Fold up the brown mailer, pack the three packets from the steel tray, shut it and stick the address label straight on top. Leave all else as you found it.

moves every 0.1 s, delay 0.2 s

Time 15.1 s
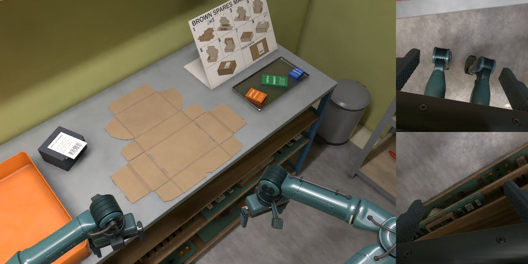C551 R551756373500600499407500464110e611688331 L449751350499600500593501536110e390713307

hold
R500497500 L500497500
R500491500e500491500 L500491500e500491500
R500482500e500482500 L500482500e500482500
R500476500e500476500 L500476500e500476500
R500473500e500476499 L500473500e501475500
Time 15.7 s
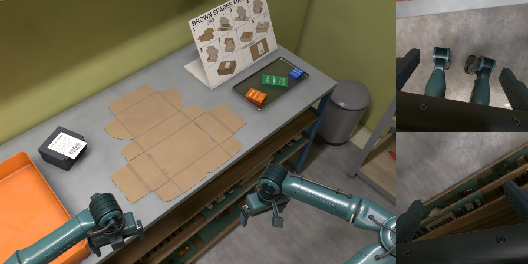C551 R551753374500600499407500464110e611687330 L449748351499600500593501536110e390712307

R500475500e500477499 L500475500e501477500
R500478500e500478500 L500477500e500478500
R500481500e500479501 L500481500e500479500
R500485500e500481502 L500485500e499482500
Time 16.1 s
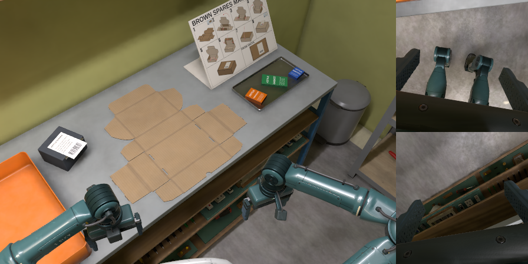C551 R551742373500600499407500464110e611677330 L449738350500600500593500536110e391702307

Re500489501 Le499491500
hold
hold
hold
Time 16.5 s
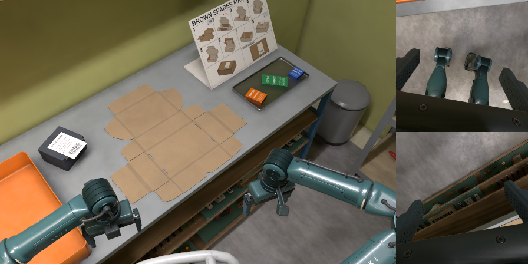C551 R551738373500600499407500464110e611670331 L449733350499600500593501536110e390695307

hold
hold
R500500501
R499500503501502501500
R498500506503504503500
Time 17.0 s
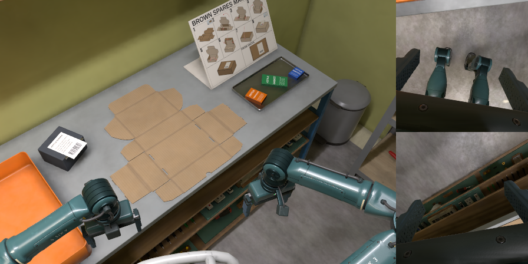C551 R551738373500600499407500464110e611670331 L449733350499600500593501536110e390695307

R497500510505505505500
R496501513506507506500
R494500516507509508500e504504497
R493499519508510509500e505504496
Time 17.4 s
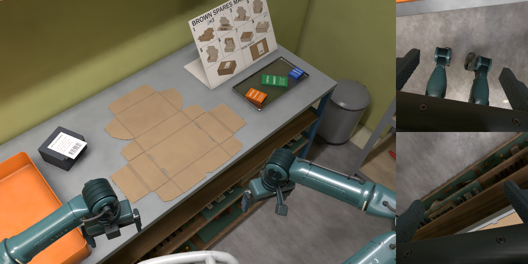C551 R550738377495600504405497469110e612671330 L449733350499600500593501536110e390695307

R493497522509511511500e506507495
R493497525510513513500e507510495
R492494528511514515500e508512495
R491492530512515517500e509514495
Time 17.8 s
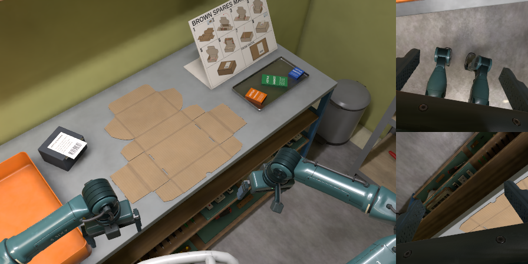C551 R547737385483597517402486483110e614673329 L449733350499600500593501536110e390695307

R490489532512516520500e509515494
R490486532512515522500e509516494
R490482532512515524500e509517494
R490478532512514526500e508519496
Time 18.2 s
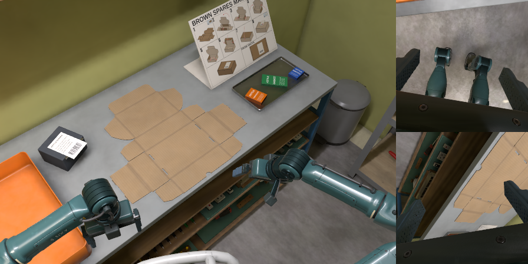C551 R543734398466586538407463501110e617678327 L449733350499600500593501536110e390695307

R489475531512513528500e507521497
R489471529511512530500e507524498
R490467525511510532500e506524498
R490464521511507534500e505523498
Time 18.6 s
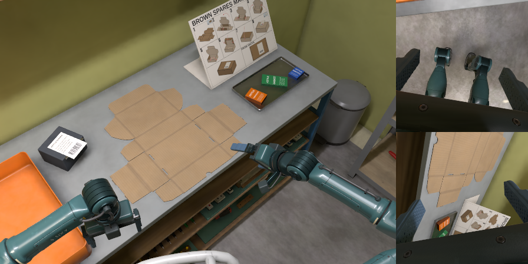C551 R538724411447561559429430508110e620686325 L449733350499600500593501536110e390695307

R489462515511503535500e503524500
R489460510511499535500e502527502
R488457503512495535500
R487457495514491533500
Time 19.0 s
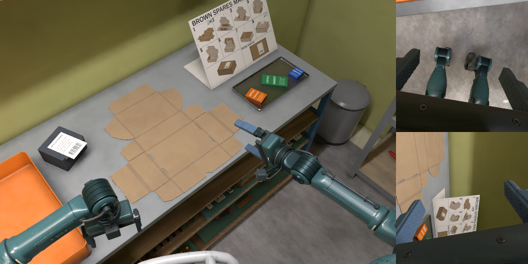C551 R534709418432521571471404500110e622696324 L449733350499600500593501536110e390695307

R485459486518487528500
R480465476524484520500
R475475470529484511500e488530516
R470486466532486502500e486526517
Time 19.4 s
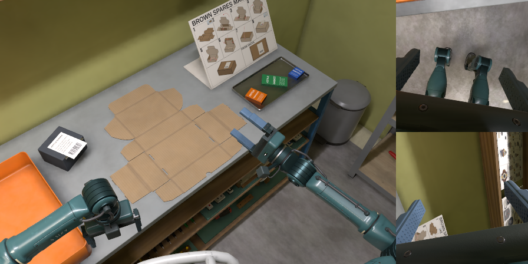C551 R528692415423474559516404478110e621708327 L449733350499600500593501536110e390695307

R466495465535489495500e484520519
R463504464537491491500
R462511465539493489500
R460518465539494487500
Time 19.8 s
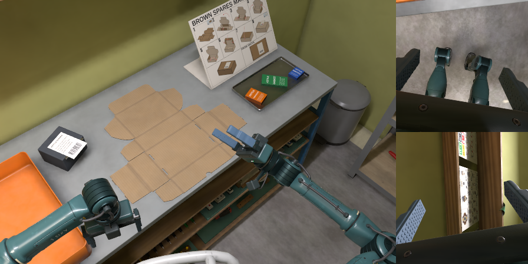C551 R515687401415453525525424440110e616719334 L449733350499600500593501536110e390695307

R460523466540494487500
R460527466541492487500
R461532468541491486500
R463536470541491486500
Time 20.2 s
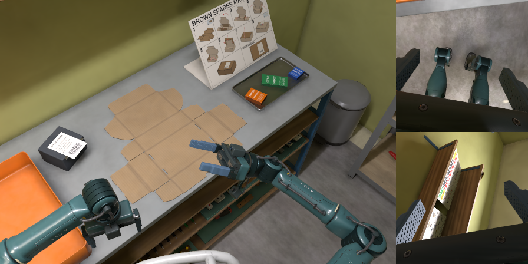C551 R499695386407464491523464410110e608725342 L449733350499600500593501536110e390695307

R467540473541490486500
R470542477541489486500
R474544483540488486500e477489520
R479544488539487486500
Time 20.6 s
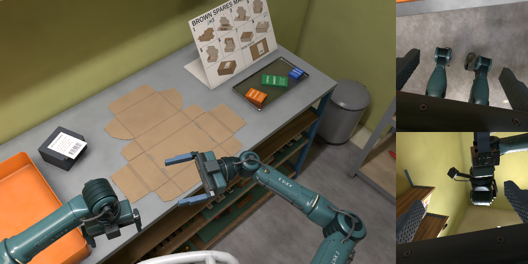C551 R484710374407496464535515408110e598726351 L449733350499600500593501536110e390695307

R483543495538487485500
R487542501538487485500
R491539507537488485500
R494535512535488484500
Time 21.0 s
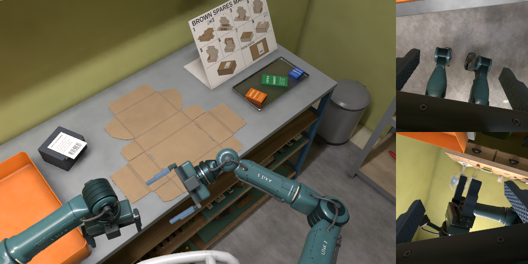C551 R476729370418537456558551436110e588721359 L449733350499600500593501536110e390695307

R497530518534488484500
R500525523532488484500
R502519525531489485500
R503514527529491485500
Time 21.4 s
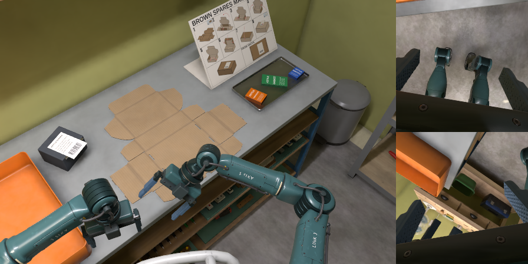C551 R474743376438572470578558477110e578715365 L449733350499600500593501536110e390695307

R504509529527492485500
R505504530525492486500
R505500529524493487500
R505497527522494487500
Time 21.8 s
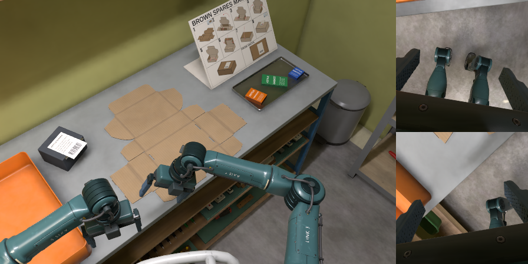C551 R476748388458591496590542511110e571708368 L449733350499600500593501536110e390695307

R505494524519495488500
R504492522517495490500
R504491520515496491500
R503491518513497492500
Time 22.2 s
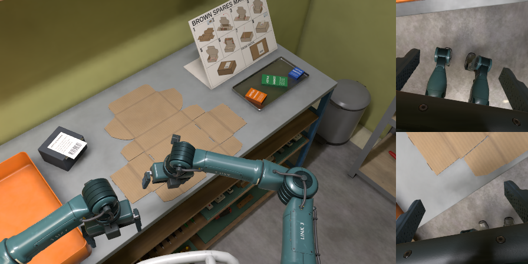C551 R478746399474594520594520529110e565702370 L449733350499600500593501536110e390695307

R503492514511498494500
R502494511508499495500
R501495507506499496500
R500496505
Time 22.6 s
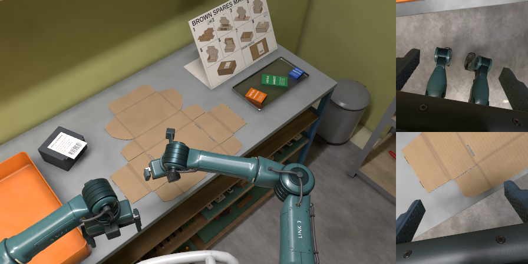C551 R480743406483592536594504535110e562698370 L449733350499600500593501536110e390695307

hold
hold
hold
hold
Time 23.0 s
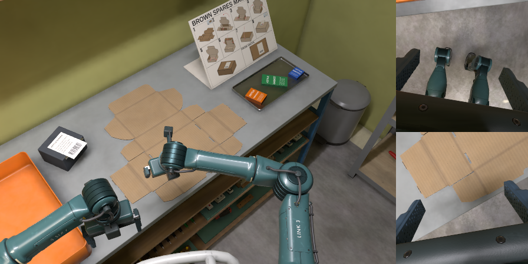C551 R480742408485591539593500536110e561696370 L449733350499600500593501536110e390695307

L502501500500499499500
L504504500500498498500
L508508500500497496500
L511511500500496493500e498504498
L515513500501495491500e497504497
L518514500501493489500e495507496
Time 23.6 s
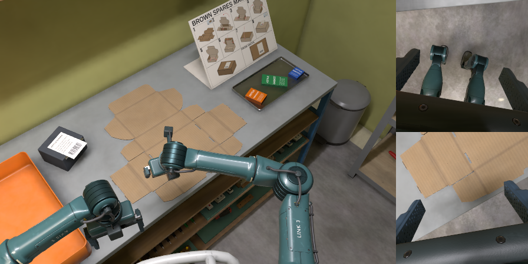C551 R480742408485591539593500536110e561696370 L451735350504600500592497539110e390696307

L522516499500491487500e496510497
L525518498499490485500e494512495
L529519496498488483500e496514496
L531517495496486481500e495514495
